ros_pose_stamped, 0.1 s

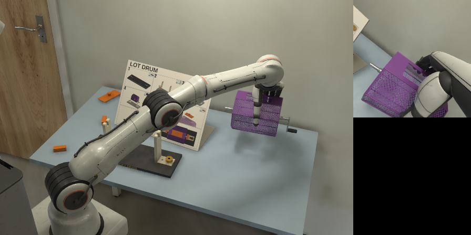R 832 -262 193, 0 0 -100, 95 30 0, 136, tips 21 -16 174, 30 153 173, 6 151 177, -18 151 172, -39 144 148. Base. Camera -487 -734 1116, 68 45 -58, 56 -83 1
pose: {position: {x: 0.8325, y: -0.2619, z: 0.1928}, orientation: {x: 0.591, y: 0.806, z: -0.001, w: 0.003}}
gripper: {position: 0.1363}
thumb: {thumb_x: 0.0214, thumb_y: -0.0161, thumb_z: 0.1742}
index: {index_x: 0.0297, index_y: 0.1532, index_z: 0.1734}
middle: {middle_x: 0.0059, middle_y: 0.1513, middle_z: 0.1775}
ring: {ring_x: -0.0176, ring_y: 0.1509, ring_z: 0.1724}
little: {little_x: -0.0392, little_y: 0.1438, little_z: 0.1476}
base: {forward: 0.0000, left: 0.0000, turn_left: 0.000}

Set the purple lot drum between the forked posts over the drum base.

pose: {position: {x: 0.8098, y: -0.2472, z: 0.2457}, orientation: {x: 0.595, y: 0.804, z: -0.001, w: 0.002}}
gripper: {position: 0.1322}
thumb: {thumb_x: 0.0186, thumb_y: 0.0109, thumb_z: 0.1786}
index: {index_x: 0.0295, index_y: 0.1383, index_z: 0.1776}
middle: {middle_x: 0.0064, middle_y: 0.1374, middle_z: 0.1792}
ring: {ring_x: -0.0169, ring_y: 0.1429, ring_z: 0.1743}
little: {little_x: -0.0402, little_y: 0.1458, little_z: 0.1461}
